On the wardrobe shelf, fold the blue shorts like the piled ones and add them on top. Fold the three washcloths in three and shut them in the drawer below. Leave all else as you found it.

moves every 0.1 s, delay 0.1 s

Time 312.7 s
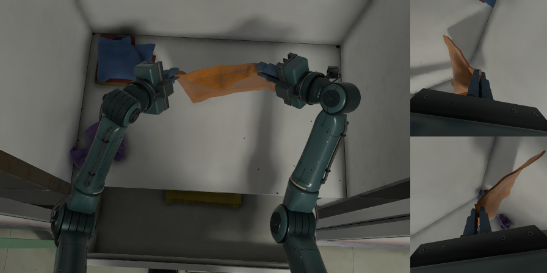C574 R539714350434552555527584453006e557729260 L489724352544561566488432572003e435733260

R500506503491499515500 L495491504504498510500
R500506503490499515500 L495491504504498509500
R500506503490499514500 L496491504504498509500
R501506503491499514500 L497491504504497509500
R501506503492499514500 L498491503503497509500
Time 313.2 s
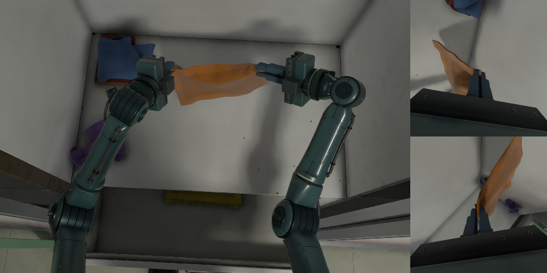C574 R539717352420541545506579439006e558726263 L487720354531563572497425566003e435729264

R500504502495499509500 L500495501502499506500
R500501500 L500498501
L500500500
R500500500
R500500500499500500500
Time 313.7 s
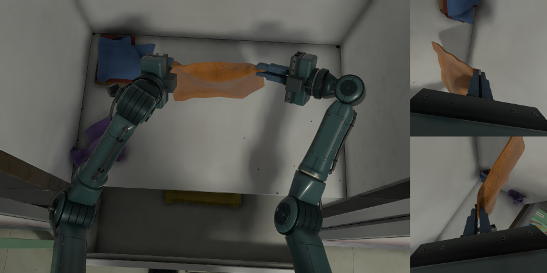C574 R539719352415533541497575433006e559725264 L486718355524563574502423564003e435726265

R500500500
hold
hold
hold
hold
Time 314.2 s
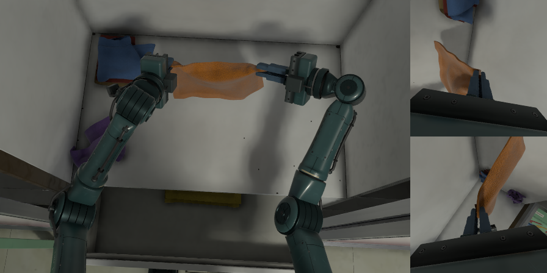C574 R539719352415533540498574433006e560725264 L486717355524563574502423564003e436726265

hold
Le513507497
Le524513495
L501500500e530515494
L501499500e530512494
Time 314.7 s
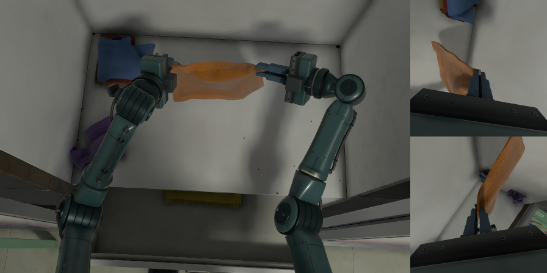C574 R539719352415534540498574433006e560725264 L486717355524563574502423564003e440729264

Le524508495
hold
L499500500
hold
L500500500
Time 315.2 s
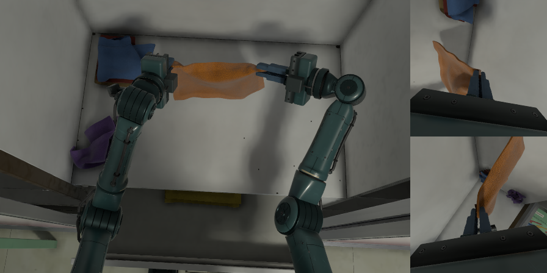C574 R539719352415534540498574433006e560725264 L486717355524563574502423564003e450733263

hold
hold
hold
hold
hold
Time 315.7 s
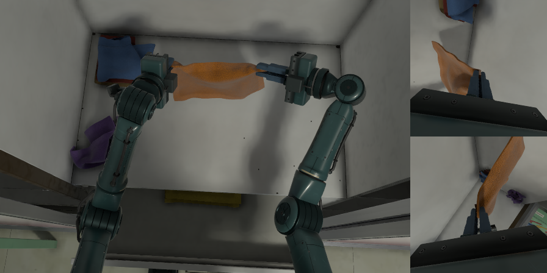C574 R539719352415534540498574433006e560725264 L486718355524563574502423564003e449733262

hold
hold
hold
hold
R500500501e509504498
R501500501e519507496
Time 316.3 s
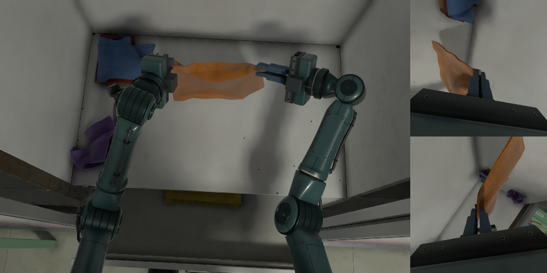C574 R539719352415533540498574433006e560725264 L486718355524563574502423564003e449733263

R502501500500501500500e523508495
Re524507494
R500500500e525505495
R501500501e525503496
R502502500e523502496 L500502500
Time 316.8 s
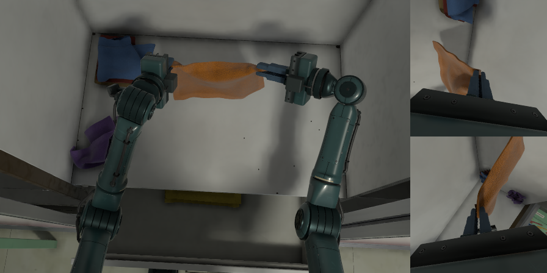C574 R539719352415534540498574433006e571728261 L486718355524563574502423564003e449733262

R502507498500501500500e518505493 L499506498
R501512496501501500500e509509491 L497512496500501500500
R501516495501501499500 L496515495500501499500
R501516494501501499500 L496515494500501499500
R502515493501501500500 L497515493500501499500
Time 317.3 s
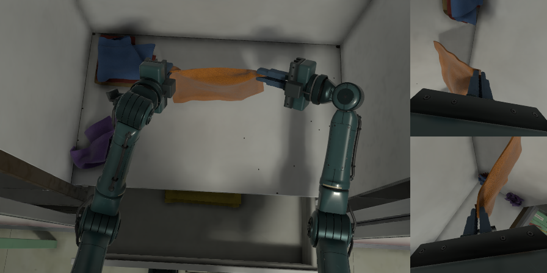C574 R540724351416534542498575434006e578731258 L485722353525563574502423564003e448736260

R502515493502501500500 L498514493
R501515492 L498515492500501499500
R500516491501501499500 L499515492
R500515491 L499514491500501500500
R500515490500501499500 L499514490
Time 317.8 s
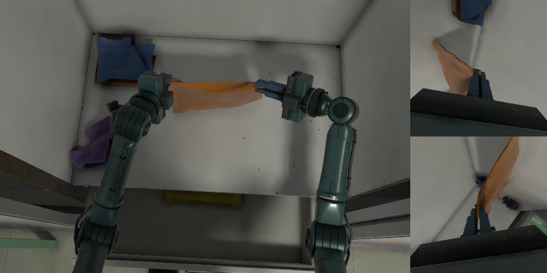C574 R540733347417534544497577436006e578738252 L484730349527562573502423564003e446741254

R500515489 L499515488
R500514488500501499500 L499515487
R501514487500502499500 L499515486
R500514486 L499515486
R500515485 L499515485
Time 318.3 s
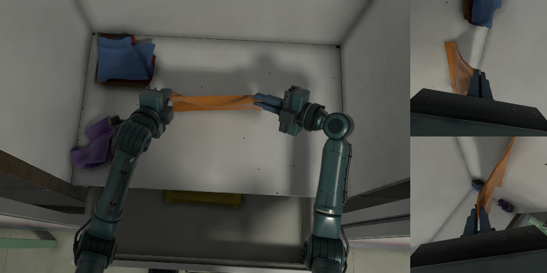C574 R540740340418535545497577436006e578744245 L484738342527563573502423564003e445747247

R500514485500501499500 L499514484
R500514485 L500515483
R500514484499501499500 L500514483
R500514484499501499500 L499514484
R500513484500501499500 L499514484
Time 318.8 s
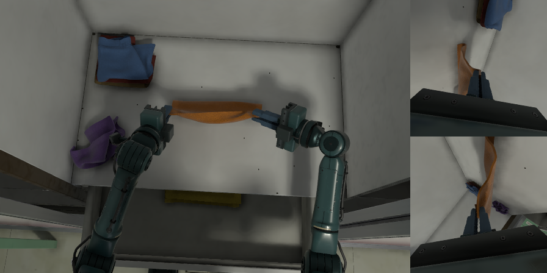C574 R539748332419537546498576435006e578750236 L484746334527563573502423564003e443752237

R500513485 L499514484
R500513485501501500500 L499514483501500500500
R499513484501502499500 L499514483
R499513483 L499513482
R500513483 L500513482501501500500
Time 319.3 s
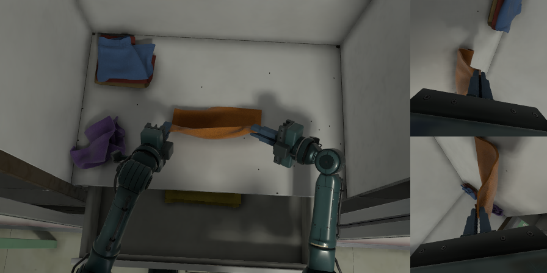C574 R539755324421537548497577436006e577754226 L483753325526562574502423564003e441756226

R500513483501501499500 L500513482e492504478
R500512482 L499513482501500500500e492503478
R499512482501501499500 L498513482
R500512483 L499513482501500499500
R500513483 L500513482
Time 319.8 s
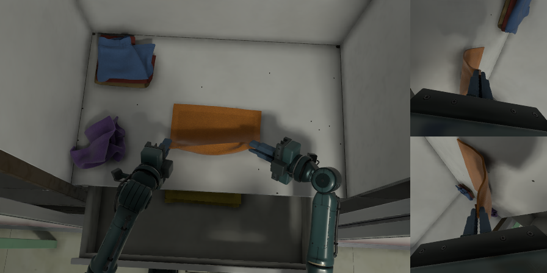C574 R539761315422538550498578438006e576758215 L483760316527561575502422563003e438758214

R500512482501501499500 L500512482501500500500
R499511482 L499512482
R499511483501501499500 L499512482502500500500
R499511484502501500500 L499511482
R500511483502501500500 L499512482502500500500
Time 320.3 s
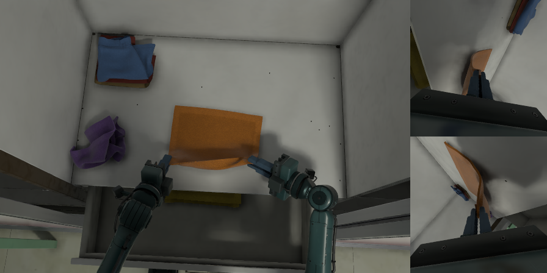C574 R538768306423538552498579439006e575759204 L483767306527559576502421561003e437759202

R500511482502501499500 L499512482502500500500
R500511482502501499500 L499511482502500500500
R500511483502501499500 L499511482502501500500
R500510484502501500500 L499511483502500500500e494495478
R499509485502501500500 L499510483502500500500
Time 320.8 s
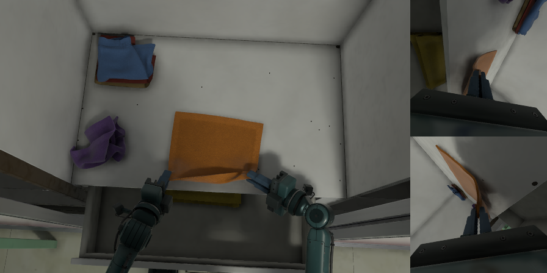C574 R538773297424537554498581442006e574759193 L482773297527557578502419558003e435757189

R500509486502501499500 L500509485502500500500
R500508487502501499500 L500509486502500500500
R500508488 L500508488502500500500
R499507489502500500500 L499507489502500500500
R499507490502500500500 L499507490502500500500
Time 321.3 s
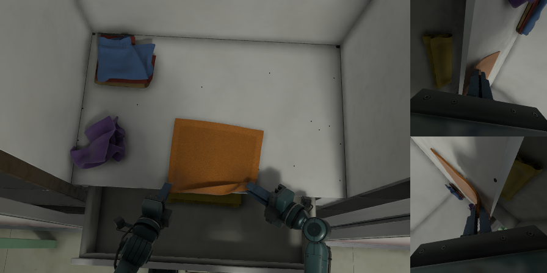C574 R538778290425536556498583444006e572758184 L482778290527554580502417555003e434754179

R500506491502500500500 L499507491
R500506491 L500506492502500500500
R500505493501500500500 L500505493
R500503496
R500501498501500500500
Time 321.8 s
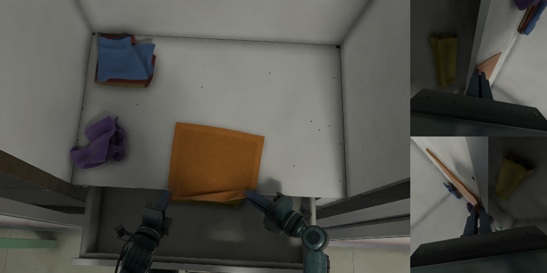C574 R538781286425534557498584446006e571757179 L482781285527552581502415553003e435752173

hold
hold
hold
R500500501500501500505
R500498501502502499504
R500497501504502498509
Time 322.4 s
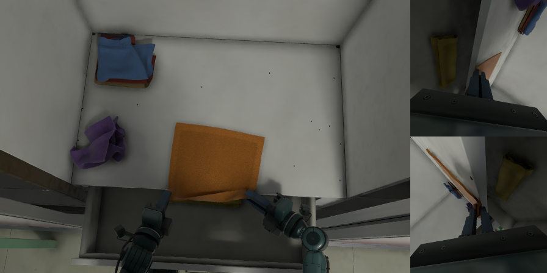C574 R538781286426534558498585447011e571757179 L482781285527552581502415553003e435752172

R500497501505503498500 L500500499
R500497501505503498516e490498494
R500497500505503498500
R500497500505503498511
R500498500505503498500
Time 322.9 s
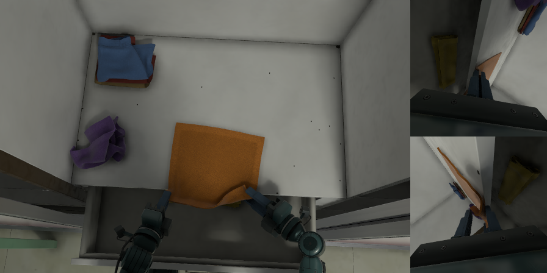C574 R538779286430531564498589455034e567756176 L482781285527552581502415553003e435752172

R500499500505503498505
R500499499504504498500
R499499498504506498504
R498500497505507497500
R498500496505507497504e493495486
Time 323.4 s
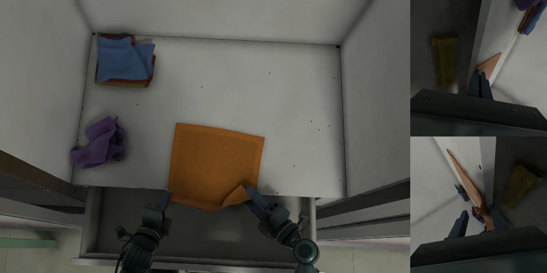C574 R538779285437528572498593462048e563755172 L482781285527552581502415553003e435752172

R499500496505506497500e498494486
R499499496505506497504e499494487
R499499496505507498500e497494488
R499500497504506498500e497495489
R500500499503504498500
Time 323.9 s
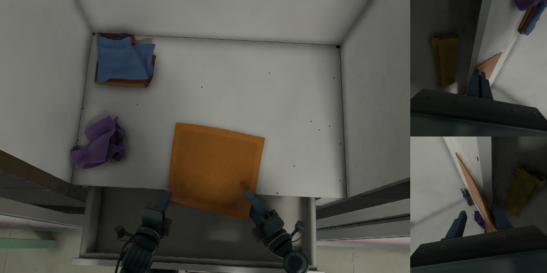C574 R537779283448524582498596471056e560752164 L482781285527552581502415553003e435752172

hold
hold
hold
R499501496499501500494e503498495
R498503491499503500487e503495490
R498503489499504500500
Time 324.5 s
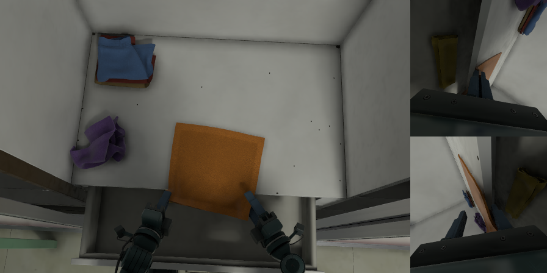C574 R537779283451524584499596472054e560751162 L482781285527552581502415553003e435752172

R498503489499503500491
R499503490499503500500e498493490
R499504490499504500494e502493490
R498504489499504501500e504493489
R498503490499503501488e504494490
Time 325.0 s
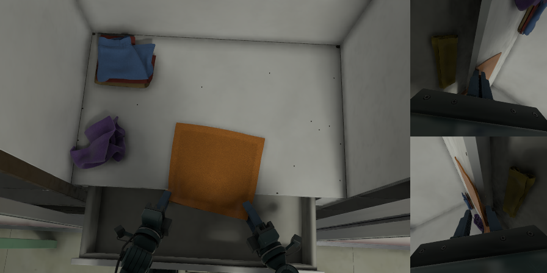C574 R536781277457526586497595470030e559747156 L482781285527552581502415553003e435752172

R499504493499502500500e504496494
R499504496500501500486e503499498
R500505497500500500500
R500505498
hold
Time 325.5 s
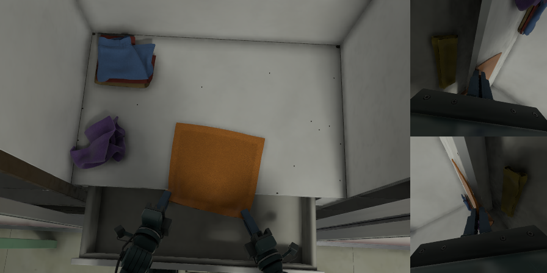C574 R536783274459526588495595469005e561746153 L482781285527552581502415553003e435752172

R500501500
hold
R500500500500500500495
hold
hold
hold
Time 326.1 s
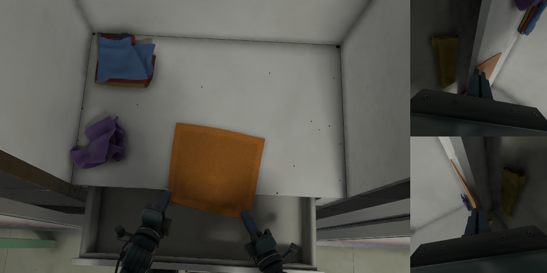C574 R536784274459526587495595469003e561746154 L482781285527552581502415553003e435752172

hold
hold
Re511500500
Re530501502
Re543502506
R501500500e544501509
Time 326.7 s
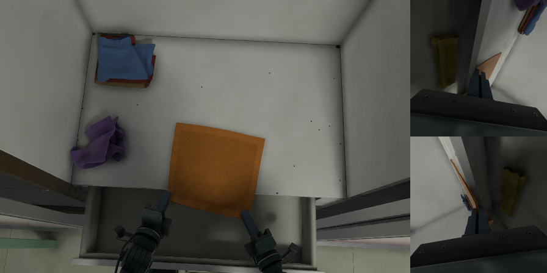C574 R536784274459526587495595469003e567746154 L482781285527552581502415553003e435752172

Re538500510
R500500500500500499500e529500509
R500500500e519500507
Re511500505
hold
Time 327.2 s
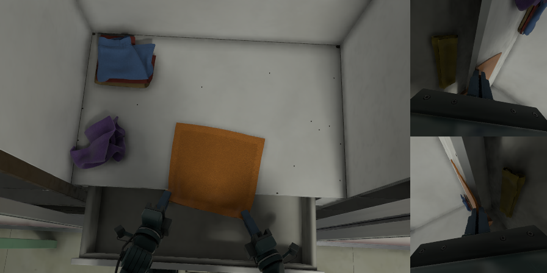C574 R536784274459527587496595469003e584746158 L482781285527552581502415553003e435752172

hold
Re505499503
hold
R501500501
hold
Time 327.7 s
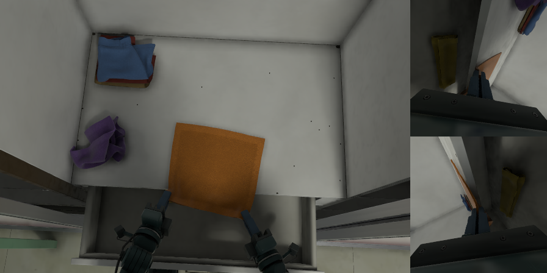C574 R536784273459526587495595469003e587746159 L482781285527552581502415553003e435752172

hold
Re503500501
hold
R500500500
Re502500501
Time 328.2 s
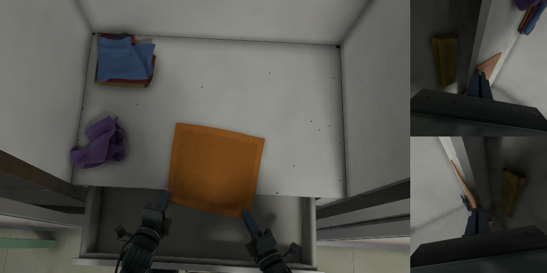C574 R536784274459526587496595469003e588746160 L482781285527552581502415553003e435752172

hold
R501501500500501500500
Re501500500
R500500500
Re504500502
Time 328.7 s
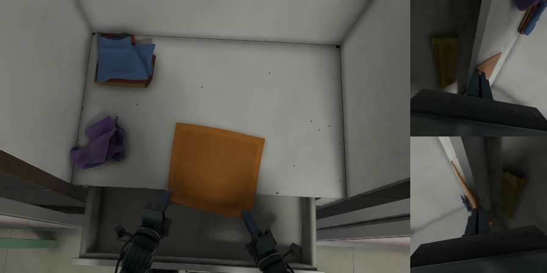C574 R536784274459526588495595469003e588746160 L482781285527552581502415553003e435752172

Re505500502
R502496501495501500500e513499506 L499498501498502500500
R504492502489502501500e523498511 L499496501495504500500
R506488505485503502500e529497517 L499494502494505500500
R506488505484503503500e527498520 L499494502493506500500
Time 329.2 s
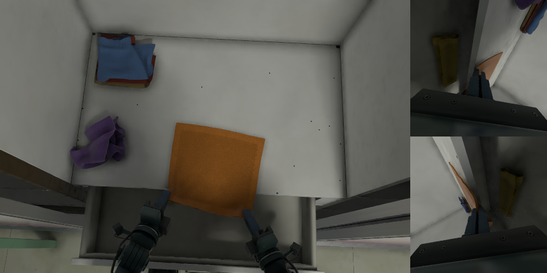C574 R536782274460534585494591460003e592745162 L482780285530555578504418557003e432752175

R504491504484502503500e522499521 L499494502493506500500
R503492504485502502500e519500523 L499495503493506500500
R503492505485502502500 L500495503493506500500
R502492505485502502500 L500495503492506500500e483499526
R502492506485501502500 L500494504491504501500e489501527
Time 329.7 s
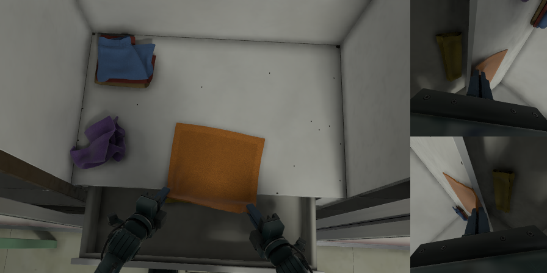C574 R538777276460555573489576437003e603745173 L482777287538564567510426566003e422752186

R502493507487501502500 L500493505489502502500e497503528
R502493508488501502500 L501493507489500502500e503505529
R502493509489501502500 L501493509489500501500
R502494509489500501500 L501494510488500501500
R502495510489500501500 L501494510488500502500
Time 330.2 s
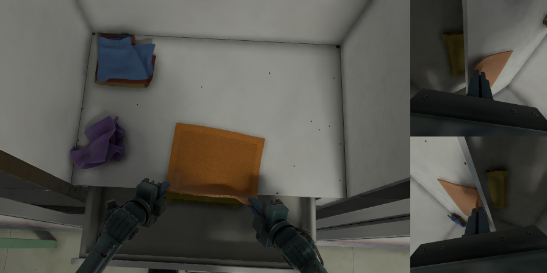C574 R539773280459569560486560421003e607747187 L482773290538576552513440579003e420754201

R502496510489501502500 L502496510489501502500
R502497510488501502500 L502497510489501502500
R501499510488500502500 L501499510488500502500
R501500510488500502500 L501500511487500502500
R502501510488500502500 L502501511487500501500
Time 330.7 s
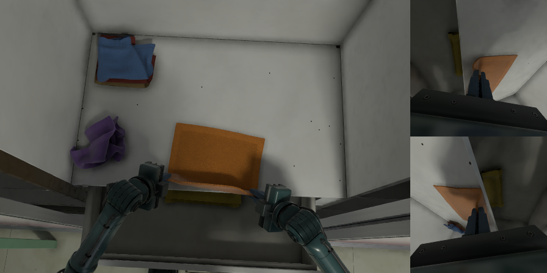C574 R540772285457579544484542410003e607748200 L483772295536587534516458590003e425754217

R502502511487500502500e498498526 L502502511488500501500
R502503511487500503500e497498525 L502503510488500502500
R502504511488501503500e495499523 L502504511488500502500
R502504510488501502500 L502504511488500502500
R502504510488500502500 L501504510488500502500
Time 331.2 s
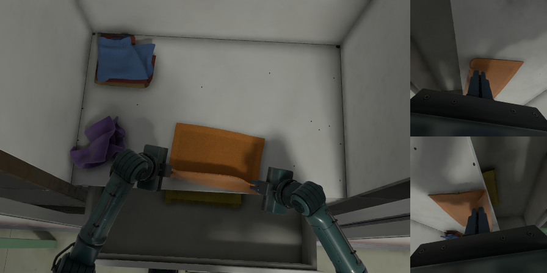C574 R541773291454585526483520404003e605748213 L484773301534593514517480596003e431752232

R502504509489500502500 L501504509489500502500
R501505509491500502500 L501505508490500502500
R501506508492500501500 L501505508491500502500
R502507507491500501500 L501506508492500501500
R501507507491500502500e496496515 L501507508492500501500
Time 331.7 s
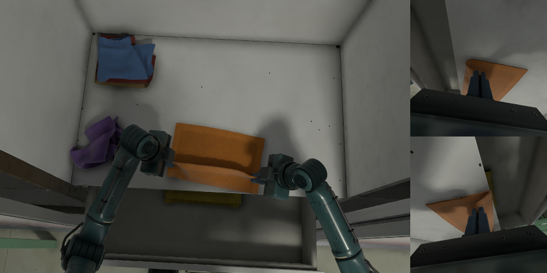C574 R541776296451587510483502402003e601747223 L485776306531595496517499598003e437748243

R501508508492500502500e499494515 L501508508492500502500
R502508508492500501500e497494514 L501508508492500502500
R502508507492500501500e495496513 L501508507493500501500
R501506504495500501500 L501506504495499501500
L500503502
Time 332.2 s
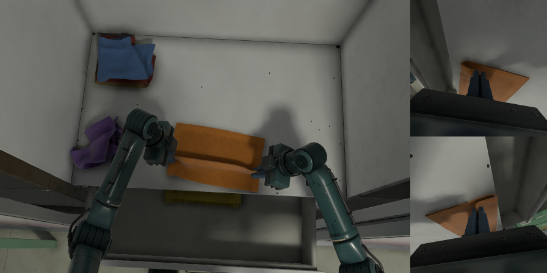C574 R542780299449586497483487402003e599745231 L486780310529594483517513598003e442743251

hold
hold
R500500500499501500500
hold
Re496502499
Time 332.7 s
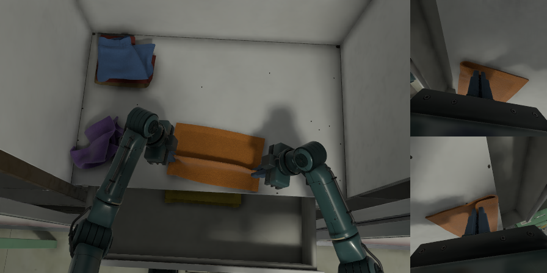C574 R542780300449586497482486403003e598745232 L486780310528594482517514598003e442743251

Re487508497
Re478513495
R499500499e474514495
Re473512495
Re478509497
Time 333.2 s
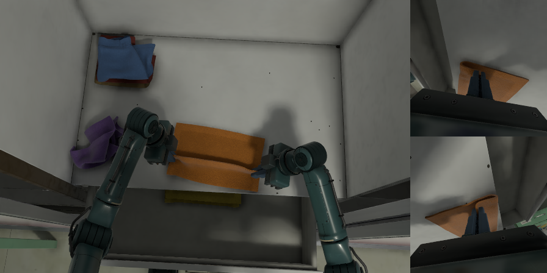C574 R542780300448586497482486403003e591749230 L486780310528594482517514598003e442743251

R500501499499499500500
hold
R500500500
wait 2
R500501499501500500500 L500501498
R499502498502500499510 L500502497501501500510
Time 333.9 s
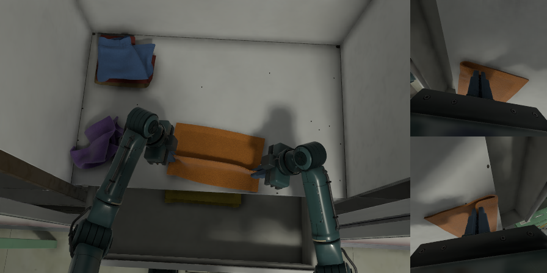C574 R542780300449586496483486403003e585751229 L486780310528594482517514598003e442743251

R500501500502500499507 L500501500502501500507
R501500504502500498510 L501500504503500501512
R502500506502500498500 L501500507503500501500
R501500506502500498511 L501500507503500501516
R501500507502500498500 L501500506503500501500
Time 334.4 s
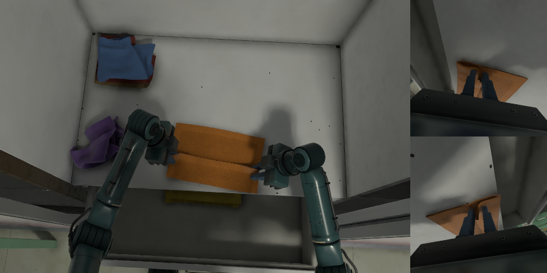C574 R542781300451587500483490402018e585751229 L486781311527595485517510598018e442743251

R501500507502500498510 L502500506503500502509
R501500506502500498500 L501500506
R501500506502500498500 L501499506502500501500
L500500504
hold
